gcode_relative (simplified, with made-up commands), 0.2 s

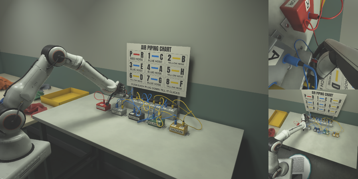R 812 -351 78, 61 -63 -48, 71 70 -2, 8, tips 24 45 155, 25 88 157, 9 62 103, -14 57 89, -31 56 83. Base. Camera -599 -744 596, 93 22 -30, 24 -97 1

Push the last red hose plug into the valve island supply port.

G91 G1 X-3.8 Y3.9 Z4.7 A0.0 B0.0 C0.0 S10.6
M100 (thumb) -0.6 1.7 -1.2
M100 (middle) 0.1 0.0 2.8
M100 (ring) 0.0 0.7 2.1
